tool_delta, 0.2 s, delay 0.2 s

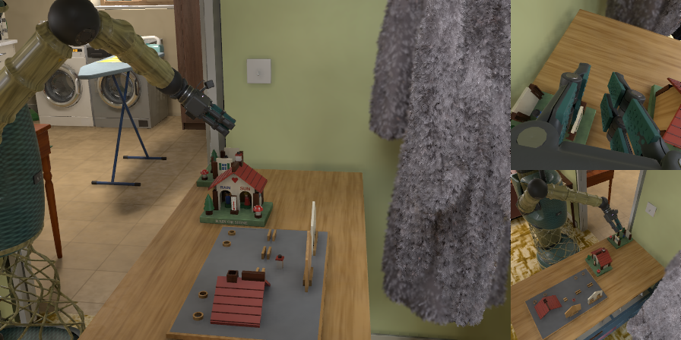R -102 458 1754, 76 65 4, -4 11 -99, 26. Camera 1469, -1 33 94, 100 2 0

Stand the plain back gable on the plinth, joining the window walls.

R554579499527508494500
